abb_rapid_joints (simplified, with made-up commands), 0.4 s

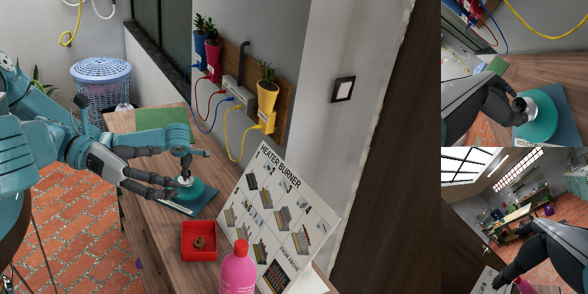R joints 124 20 -115 132 -141 112 30, 508 -108 449, 92 30 -25, 31 -95 -3, 96, tips 15 -12 123, 21 106 124, 4 106 125. L joints 40 9 -12 75 -24 -107 86, 541 345 106, 0 0 -100, -5 -100 0, 27, tips 16 -18 124, 15 -76 125, 6 -43 74. Torso joints 327. Base. Camera 559 -697 877, 7 84 -54, 100 -6 5
T_ROB_R: MoveAbsJ [123.9,19.6,-114.8,131.9,-140.6,112.3,29.5], v10, fine, tool0;
T_ROB_R: g_MoveTo 96.0;
T_ROB_R: Set_thumb [15.0,-12.0,123.1];
T_ROB_R: Set_index [21.2,105.6,124.3];
T_ROB_R: Set_middle [4.0,106.3,125.3];
T_ROB_L: MoveAbsJ [39.6,8.8,-12.3,74.9,-24.3,-106.7,85.7], v10, fine, tool0;
T_ROB_L: g_MoveTo 27.3;
T_ROB_L: Set_thumb [15.6,-17.6,124.5];
T_ROB_L: Set_index [15.1,-76.5,125.4];
T_ROB_L: Set_middle [6.2,-43.3,73.9];
Set_torso [327.0];
Set_base [0.0,0.0,0.0];

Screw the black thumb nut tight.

T_ROB_L: MoveAbsJ [39.8,8.7,-12.3,74.7,-24.1,-106.8,85.6], v10, fine, tool0;
T_ROB_L: g_MoveTo 20.1;
T_ROB_L: Set_thumb [14.6,-22.5,124.5];
T_ROB_L: Set_index [15.1,-71.3,125.4];
T_ROB_L: Set_middle [6.2,-43.5,73.6];
Set_base [0.0,0.1,0.0];
